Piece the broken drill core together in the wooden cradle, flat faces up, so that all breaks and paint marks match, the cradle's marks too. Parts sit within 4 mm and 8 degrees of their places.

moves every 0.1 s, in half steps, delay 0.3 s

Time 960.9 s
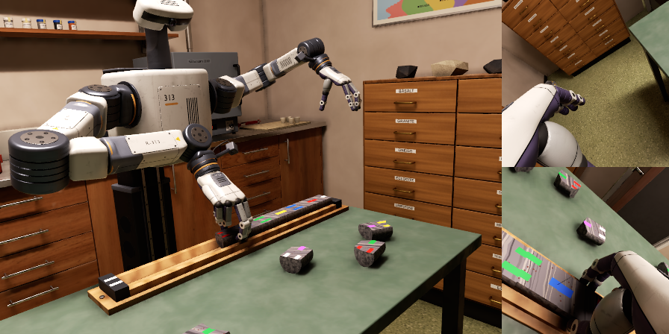C512 R485579463500600500568500426041t515518624i524574625m506574626r490543556l478542551e405527427 L571523588500600500422500563096t515512623i521394624m504394625r487393622l472396602e512494672

Rt500491500i500510500m500510500r500499502l500499501
R500502500t500490500i500511500m500511500r500499504l500500503
Rt500494500i500506500m500506500l500499504
Rt500499500i500501500r500499506l501497504
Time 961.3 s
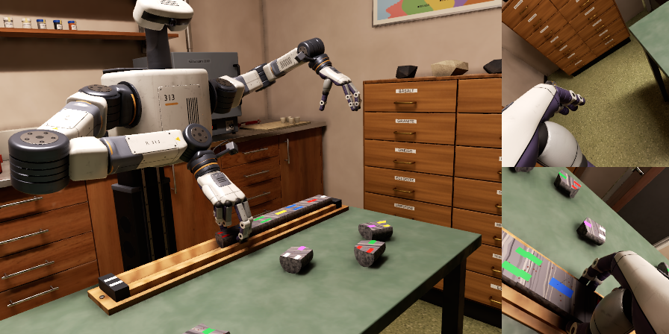C512 R485579463500600500568500427052t515513625i524580626m507580626r490542557l478542551e405527427 L571523588500600500422500563096t515512623i521394624m504394625r487393622l472396602e512494673

R500494500r500499505l501498504
R500484500t500502500r500499505l501499504
R502462499t500501500r500500502
R504438499r500500502
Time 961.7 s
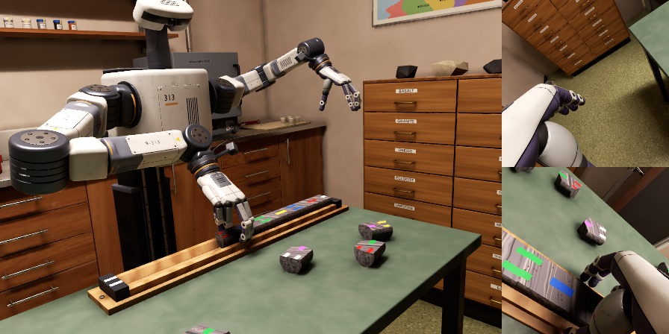C512 R485579463500600500568500427063t515507625i524586626m507586626r490541563l478539556e405527427 L571523588500600500422500563096t515512623i521394624m504394625r487393622l472396602e512494672

R521430494498498501500l500500501
R544446485498498504500e539472497
R577470471497496505500e557476500
R603488462495494507500
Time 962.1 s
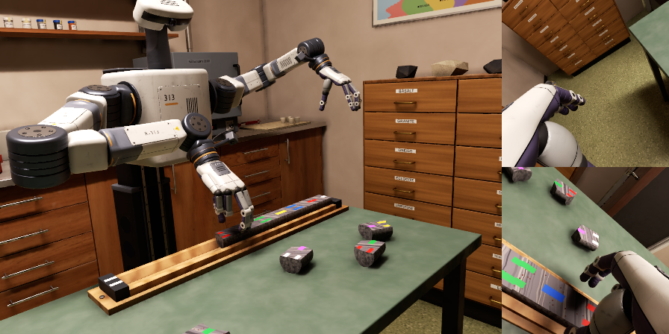C512 R487569463500600500568500427062t515508625i524585626m507586626r490540566l479539559e406523426 L571523588500600500422500563096t515512623i521394624m504394625r487393622l472396602e512494672

R620496454494490505500
R626500452492490506500
R627502450492490506500e589494523
R629502452492492506500e594490529
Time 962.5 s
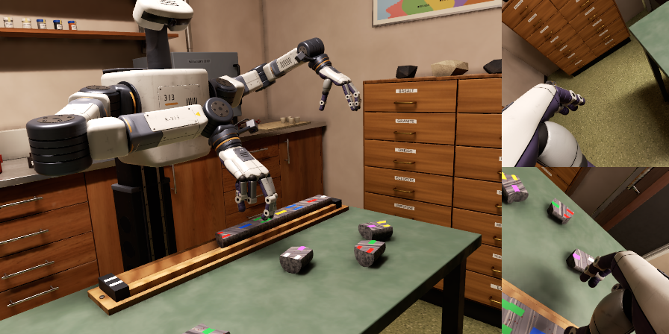C512 R504565456496600497571501430062t515508625i524585626m507586626r490540566l478539560e419520428 L571523588500600500422500563096t515512623i521394624m504394625r487393622l472396602e512494672

R629506452493492504500e590492535
R627514453493492504500e591494542
R620518454493490504500
R608518458493492504500
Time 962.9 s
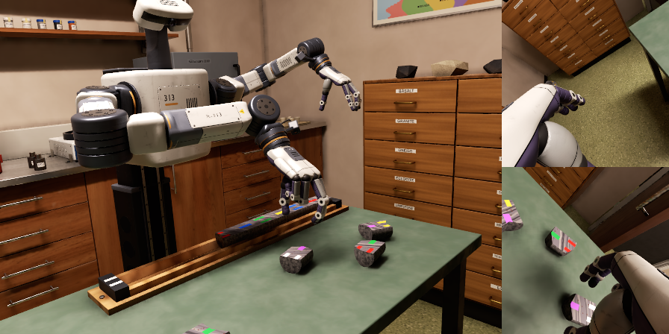C512 R528566447491599492575501434062t515508625i524585626m507586626r490540566l478539560e437518433 L571523588500600500422500563096t515512623i521394624m504394625r487393622l472396602e512495672

R583516469493494501500
R552512481494496499500
R522508489
R506504495
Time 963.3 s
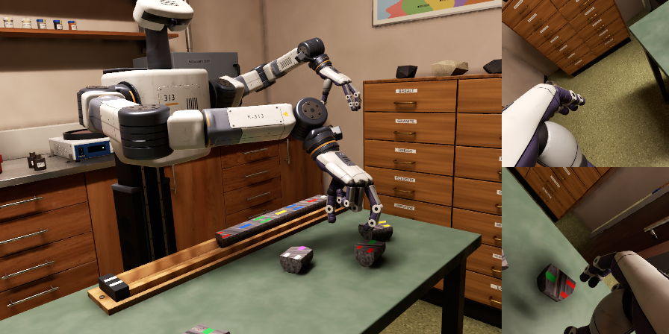C512 R549569439489599488578501438062t515508625i524585626m507586626r490540566l478539560e453518442 L571523588500600500422500563096t515512623i521394624m504394625r487393622l472396602e512494672

hold
hold
hold
R505518503
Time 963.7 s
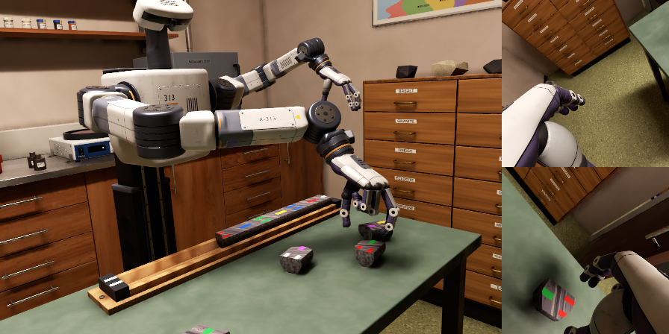C512 R552570437490599486579500439062t515508625i524585626m507586626r490540566l478539560e455519444 L571523588500600500422500563096t515512623i521394624m504394625r487393622l472396602e512494672

R509534508
R510552512
R510552512498500501500
R506546508
R503532503
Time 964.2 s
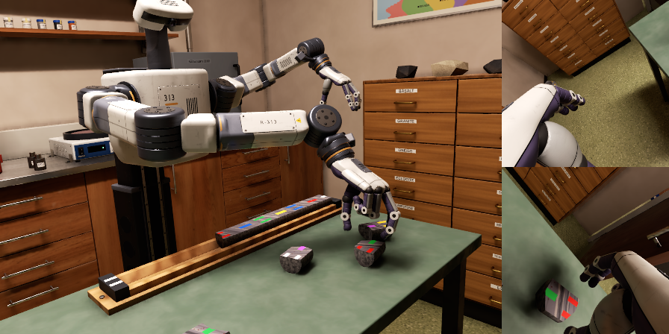C512 R553574438490599486579500439062t515508625i524585626m507586626r490540566l478539560e457522446 L571523588500600500422500563096t515512623i521394624m504394625r487393622l472396602e512494672

R500518500
R500506500
hold
hold
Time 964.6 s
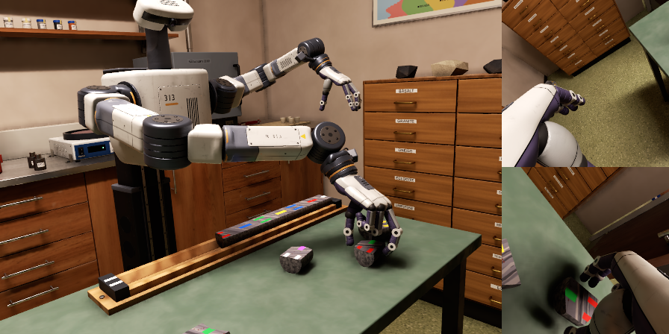C512 R554582439489598486579500438062t515508625i524585626m507586626r490540566l478539560e458525448 L571523588500600500422500563096t515512623i521394624m504394625r487393622l472396602e512494672

Rt500511500i500489500m500488500
hold
Rt500511500i500489500m500487500
Rt500504500i500494500
Rt501514497i499492498m499492497r500500499l501500499
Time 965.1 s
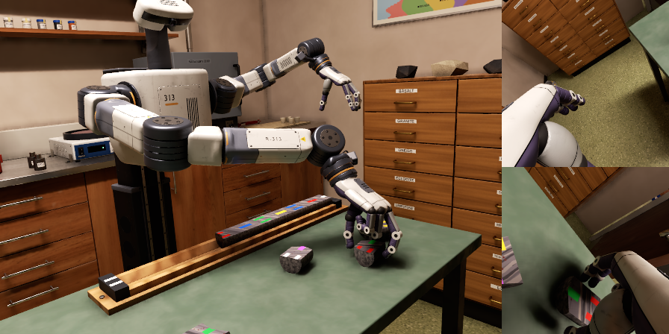C512 R554582439489598486579500439052t515513625i524580626m507580626r490540566l478539560e458525448 L571523588500600500422500563096t515512623i521394624m504394625r487393622l472396602e512494672

Rt503532491i498485496m499486494r500500497l501500497
Rt504545483i498479494m499480491
Rr500500497l501500497
R500492500t504545483i498476494m499477492r500500497l501500497
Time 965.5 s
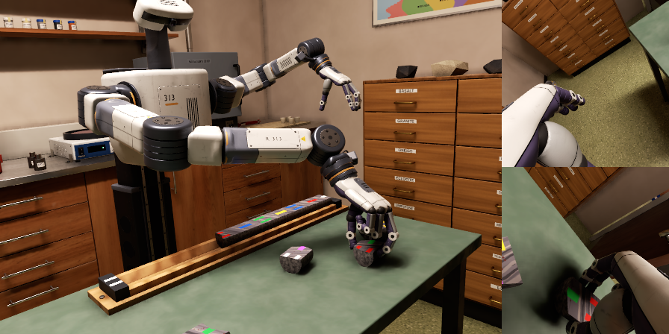C512 R554582439489598486579500439043t515516625i524574626m506574626r490540566l479539559e458525448 L571523588500600500422500563096t515512623i521394624m504394625r487393622l472396602e512494672

R500480500e499484496
R500456500t504544483i497476493r500500497l500500498e499472493
R497424500500498500500t503540486i498479494m500480493r500500497l500500498e494456487
R487416503500486500500t503535489i498482495m500483494l500501498
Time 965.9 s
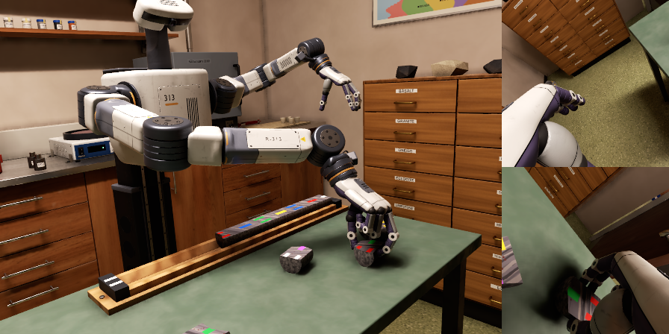C512 R554582439489598486579500439041t515518624i524574626m506574625r490540562l479539555e458524447 L571523588500600500422500563096t515512623i521394624m504394625r487393622l472396602e512495672

R470430504500470500500t502531491i499484496m500485495r500501497l500501498
R449460508500450500500t502529492i499485496m500486495
R432482509503432500500t501527493i499486497m500487496l500501499
R421496510503422500500r500501499
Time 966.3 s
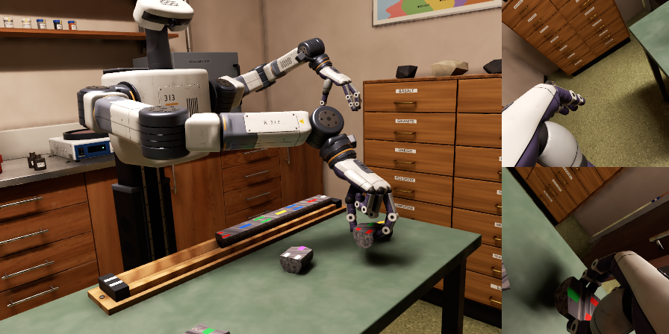C512 R553569440490598485582500443041t515518625i523574626m506573626r490540559l479540553e454517443 L571523588500600500422500563096t515512623i521394624m504394625r487393622l472396602e512495672

R416500511503416500500t502530492i498485497m499485496l500501499
R416500514500414500500t503534490i498483496m499484494r499501499l500501499e395504460
R418498513500414500500t503537488i498481495m499482493r499501499e405500469
R416500511500414500500t503538487i498480495m500481493e414502477
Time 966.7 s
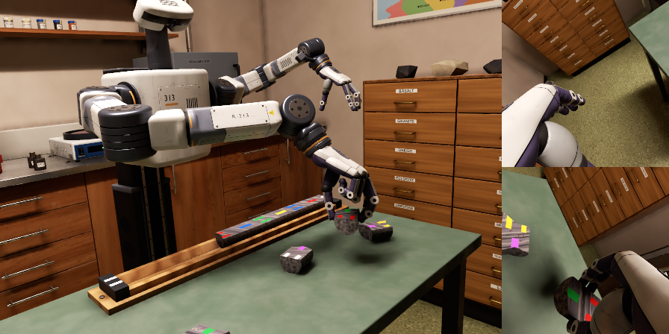C512 R540565441497598483599500484041t515517624i524574625m507574626r490541557l478541551e435518432 L571523588500600500422500563096t515512623i521394624m504394625r487393622l472396602e512495672

R416500511503414500500t503539487
R416500511503414500500m499481493r500501500
R416500511503414500500
R418502510501414502500t503537488i498481495m499482494
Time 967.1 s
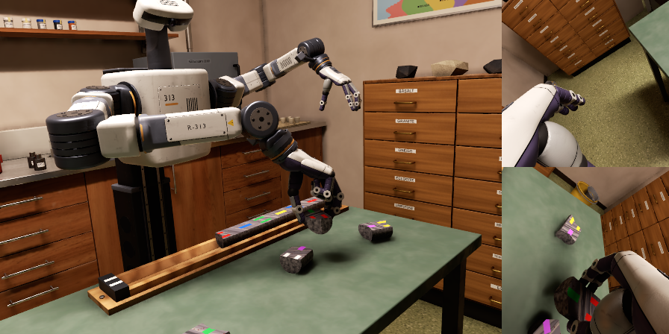C512 R525565444507598483592501539041t515518624i524574625m507573625r490542556l478542551e418519427 L571523588500600500422500563096t515512623i521394624m504394625r487393622l472396602e512495673

R418500510501414502500
R418500510501414502500t503535489i498482495m500483494e484506500
R418500510501414502500e492500499
R420502509501414502500t503534490i498483496e497498500
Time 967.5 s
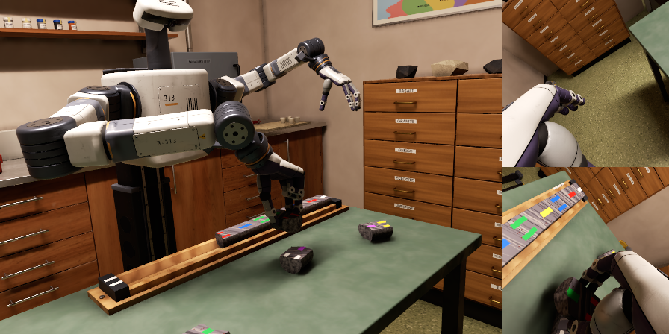C512 R509565446515598489557501582041t515517624i524573625m506573625r490543556l478542551e410522426 L571523588500600500422500563096t515512623i521394624m504394625r487393622l472396602e512495672

R418502510501412502500
R421504511501414502500
R421510511500414503500
R425512510500418503500
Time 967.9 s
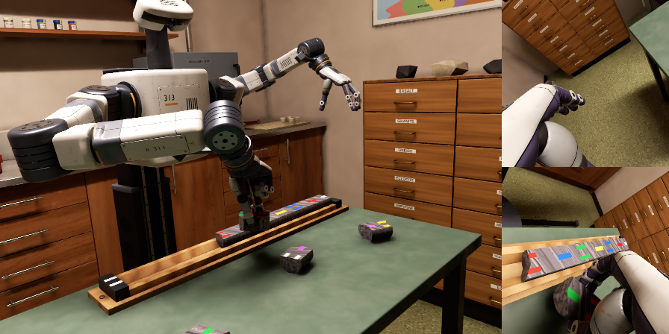C512 R494565448518598499503501600041t515517624i524573625m507573625r490543556l478542551e407522426 L571523588500600500422500563096t515512623i521394624m504394625r487393622l472396602e512494672

R432514509500426503500e497500500
R447512507501444504500t503533490m499484495e499494498
R465508505500464503500e502494499
R484504503500482503500
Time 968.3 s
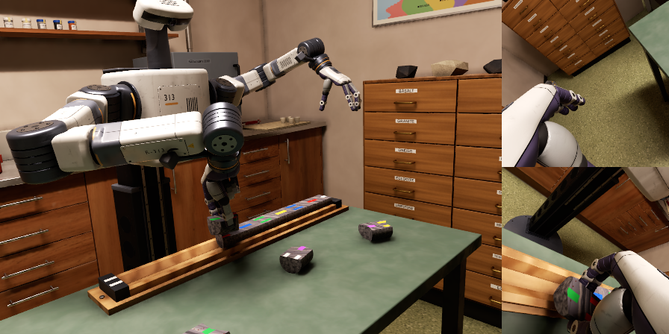C512 R479567450516598508451501587041t515517624i524573625m507573625r490543556l478542551e407522426 L571523588500600500422500563096t515512623i521394624m504394625r487393622l472396602e511494673

Rt504534490
hold
hold
R500512503
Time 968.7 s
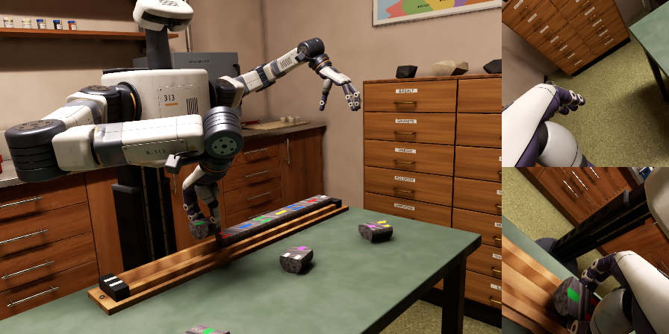C512 R473568451513599511432500574041t515517624i524573625m507573626r490543556l478542551e407522426 L571523588500600500422500563096t515512623i521394624m504394625r487393622l472396602e512495672

R499528506502500499500
R499540506
R500542503
R501536502
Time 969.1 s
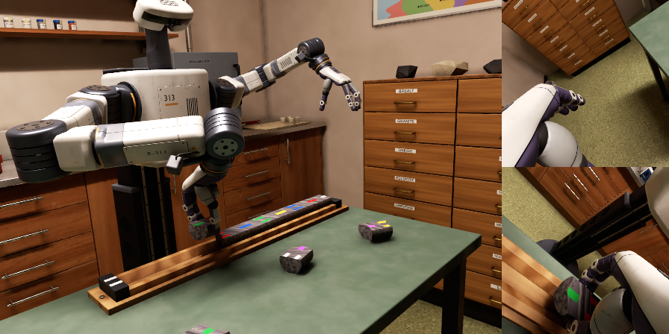C512 R473570452512599511432500574041t515517624i524574625m507573626r490543556l478542551e407523426 L571523588500600500422500563096t515512623i521394624m504394625r487393622l472396602e512495672

R503526503
R505516506
R505508506
hold
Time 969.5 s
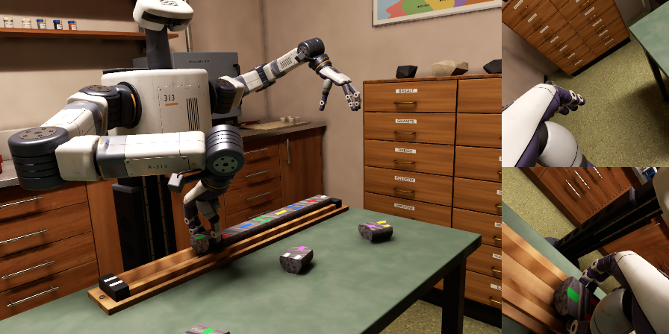C512 R473577452513598512432500574041t515517624i524574625m507573626r490543556l478542551e407526427 L571523588500600500422500563096t515512623i521394624m504394625r487393622l472396602e512495672

R503500500
hold
hold
R501502502t501518497i499491499m499492498
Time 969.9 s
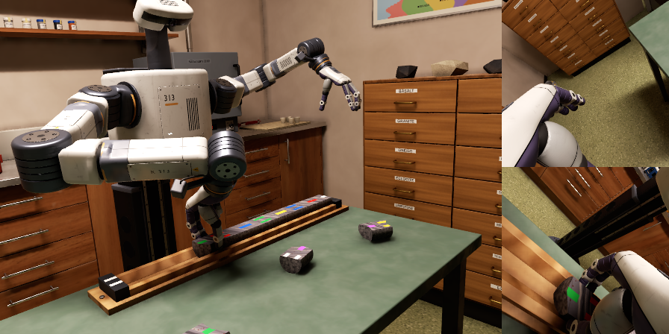C512 R473579453513598512432500574041t516517624i524574625m507573626r490543556l478542551e407527427 L571523588500600500422500563096t515512623i521394624m504394625r487393622l472396602e512495672

Rt499500500i500499500m500499500
Rt500498500i500502500m500502500
Rt500496500i500504500m500504500
Rt500491499i500510499m500510499r500499502l500499501
Rt500490499i500511499m500511499r500500504l501498505
Rt500495500i500507500m500507500r500499504l500499504
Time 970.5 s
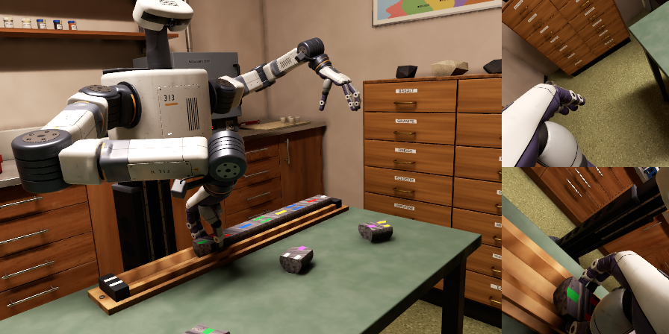C512 R473579453513598512432500574046t516515625i524576626m507575626r490543556l478542551e408527427 L571523588500600500422500563096t515512623i521394624m504394625r487393622l472396602e512495672

Ri500502500r500497504l501498504
R499494498t500502500m499500500r500497504l500499504
R500484500r500499505l501499504
R500464497500502500500l500501503
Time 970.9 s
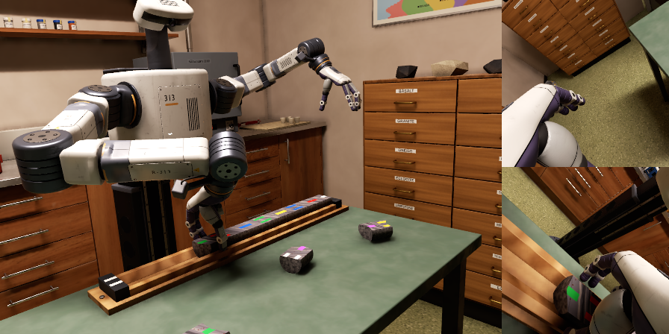C512 R474579453513598512432500574065t516506624i524586625m507586625r490542560l478540555e408527427 L571523588500600500422500563096t515512623i521394624m504394625r487393622l472396602e512495672

R500440497500504500500r500500502l501500502
R500432487500514500500r500500501
R500446474500532503500
R500470453498552504500e461478496
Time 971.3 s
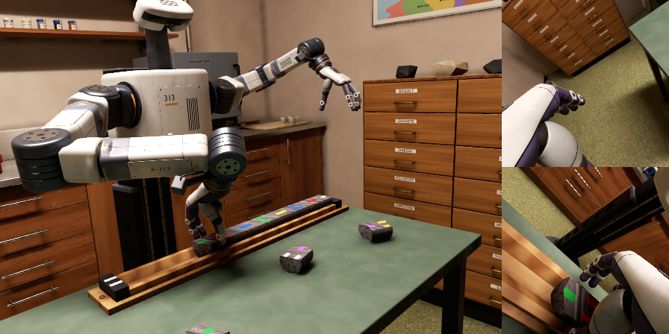C512 R474575453513598512433500574062t516508624i524585625m506585625r490540565l478539559e407525427 L571523588500600500422500563096t515512623i521394624m504394625r487393622l472396602e512495672

R501488435498570504500e449482498
R501498422498584504500e440484500
R499500420498590504500
R501500422499588506500
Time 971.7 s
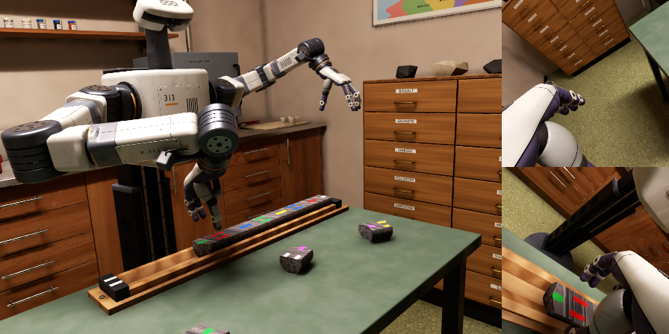C512 R474566447514599508452500588062t516508624i524585625m506585625r490540566l479539560e401520426 L571523588500600500422500563096t515512623i521394624m504394625r487393622l472396602e512494673

R502500421501590504500
R504500419501590504500
R503500418501590504500
R503500418501588504500
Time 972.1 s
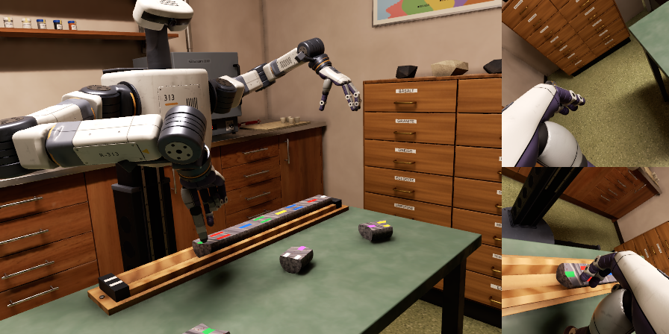C512 R474565431512599499509500600062t516508624i524585625m506585625r490540566l479539560e391519427 L571523588500600500422500563096t515512623i521394624m504394625r487393622l472396602e511494673

R501500419503588503500e458488509
R502500421503588503500e462482508
R502500421503590503500
R503500418503590503500
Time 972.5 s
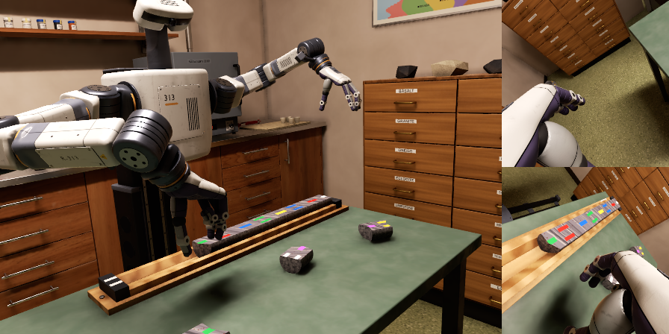C512 R474566415507600495564500577062t516508624i524585625m506585625r490540566l479539560e383518428 L571523588500600500422500563096t515512623i521394624m504394625r487393622l472396602e512494672

R503500418503588500500
R503500418503588500500
R503502418503590500500
R504506419504590499500
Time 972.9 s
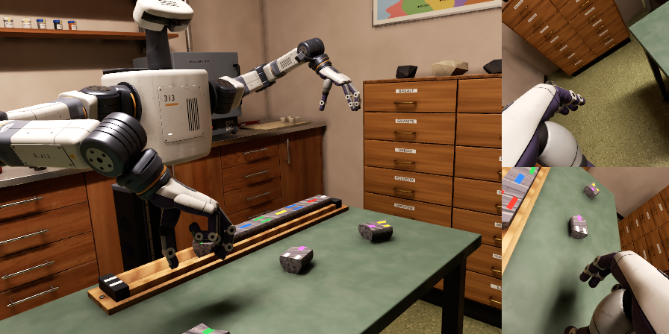C512 R474566400501600495596500528062t516508624i524585625m506585625r490540566l479539560e378516429 L571523588500600500422500563096t515512623i521394624m504394625r487393622l472396602e512495672

R503514418504590499500
R502518423503584497500
R503520431502576499500e532500492
R503516446500558500500e526494494
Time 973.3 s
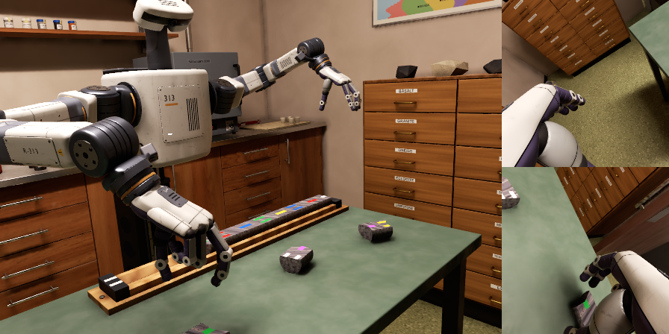C512 R474566384500600498595500469062t516508624i524585625m506585625r490540566l479539560e380515429 L571523588500600500422500563096t515512623i521394624m504394625r487393622l472396602e512495672

R502510467500536500500e523496494
R500506484500518500500
hold
R500502500498502501500
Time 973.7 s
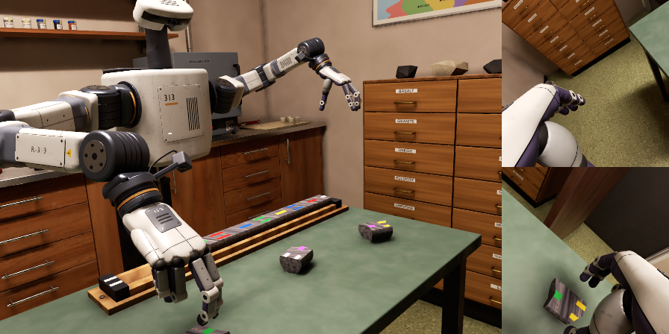C512 R475569371500600500572500430062t516508624i524585625m506585625r490540566l479539560e385515427 L571523588500600500422500563096t515512623i521394624m504394625r487393622l472396602e512495672

hold
hold
R504518505
R506536508
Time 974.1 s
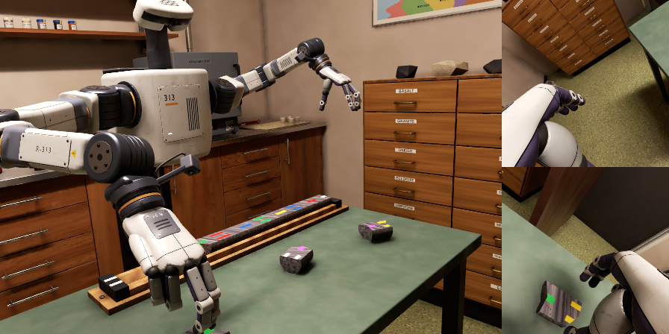C512 R475570370500600500568500426062t516508624i524585625m506585625r490540566l479539560e385515427 L571523588500600500422500563096t515512623i521394624m504394625r487393622l472396602e512494672

R508552509
R506552508
R504546505501500502500
R503532503
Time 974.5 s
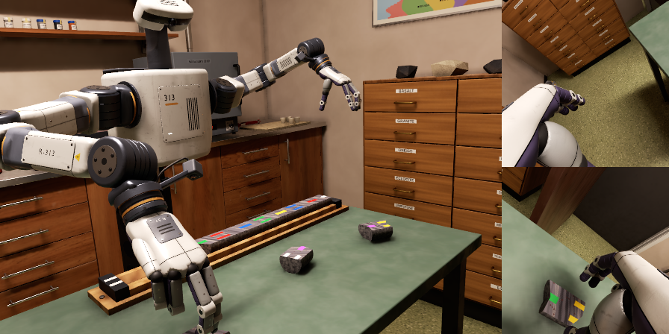C512 R476574371500600500568500426062t516508624i524585625m506585625r490540566l479539560e386517427 L571523588500600500422500563096t515512623i521394624m504394625r487393622l472396602e512494672

R501518502
hold
hold
hold
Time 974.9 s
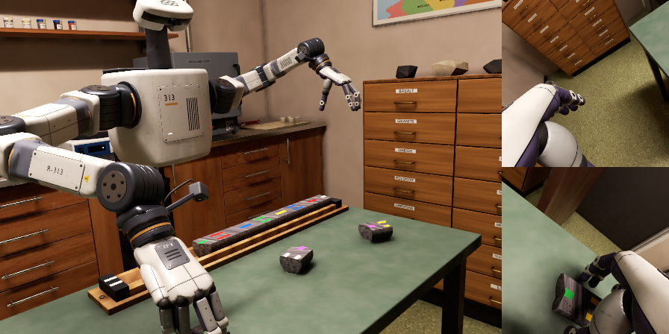C512 R476582372499600500568501426062t516508624i524585625m506585625r490540566l479539560e387519427 L571523588500600500422500563096t515512623i521394624m504394625r487393622l472396602e512494672

Rt499507500i500493500m500494500
Rt499513500i500487500m500488500
Rt500513500i500488500m500488500
Rt500502500i499497500m500496500
Rt501510499i499496500m500497499r500500499l500500499
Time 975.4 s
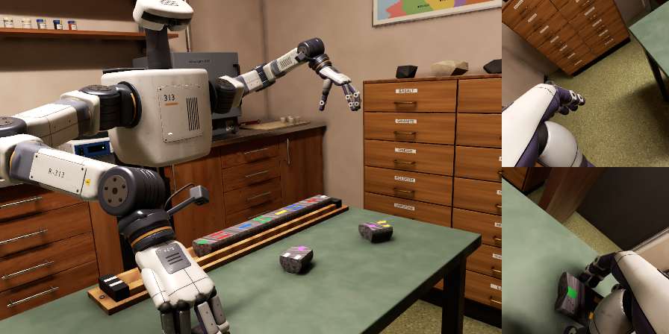C512 R476582372499600500568501426056t515511624i524582625m506582625r490540566l479539560e387519427 L571523588500600500422500563096t515512623i521394624m504394625r487393622l472396602e512494672

Rt502528493i498488497m500490496r500500497l500500498
Rt504543485i498480495m500482493l501500497
Ri498479494m499481493r500500497
R500496500t505543483i498476493m499478492r500500497l501501497
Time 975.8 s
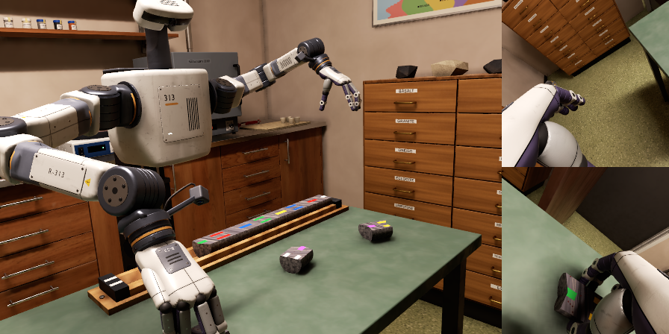C512 R476582372499600500568501426044t515517624i524576626m506576625r490540565l479539559e387519427 L571523588500600500422500563096t515512623i521394624m504394625r487393622l472396602e512494672

R500486500499500498500
R500470500i498476494r500500497l500500498
R500438503r500501497l500500498
R499414511
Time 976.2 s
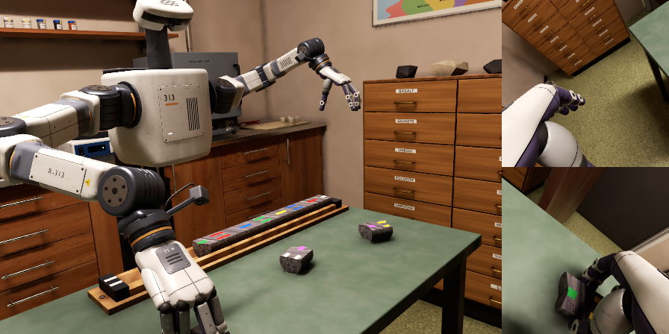C512 R476582372499600500568501426041t514520624i524575625m506576625r490540562l479539556e387519427 L571523588500600500422500563096t515512623i521394624m504394625r487393622l472396602e512494672

R494416533m499478493r500501497l500501498
R487440560
R478472590t505542484m499479493r500501498l500501498
R473488612
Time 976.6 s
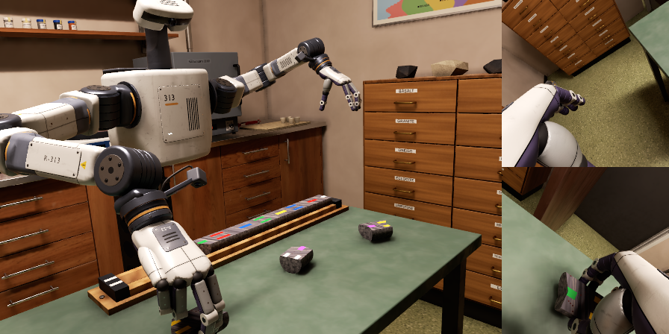C512 R476571373500600500568500426041t514519624i524575625m506576625r490541559l479540553e384515427 L571523588500600500422500563096t515512623i521394624m504394625r487393622l472396602e512494672

R470498625t504540485i498478494m500480493r499501499l500501499
R470500631t504539486i498479495m500481494r499502499
R471502632t504538486
R470502631t504538487
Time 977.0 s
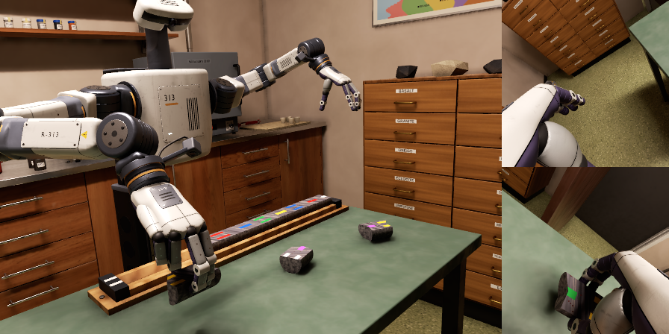C512 R472565391500600499568499426041t514519624i524575625m505575625r490542556l478541551e373514431 L571523588500600500422500563096t515512623i521394624m504394625r487393622l472396602e512494672

R471506629t504537487i498480495
R470512628
R474514617
R477514599e496496501
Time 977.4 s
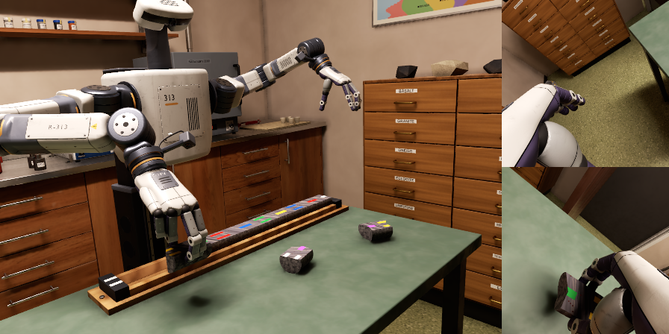C512 R466565416500600499568499426041t514519624i524575625m506575625r490543556l478541551e365513434 L571523588500600500422500563096t515512623i521394624m504394625r487393622l472396602e512494672

R486510568
R492506538t504536488m499482495
R497502515
hold
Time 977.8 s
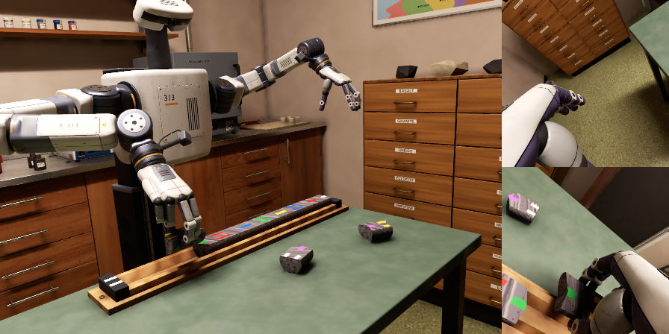C512 R461568437500600499568499426041t514519624i524575625m506575625r490543556l478541551e363512435 L571523588500600500422500563096t515512623i521394624m504394625r487393622l472396602e512494672

hold
Rt504535488i498481495
Rm500483494
R501506502t504535489i498481496
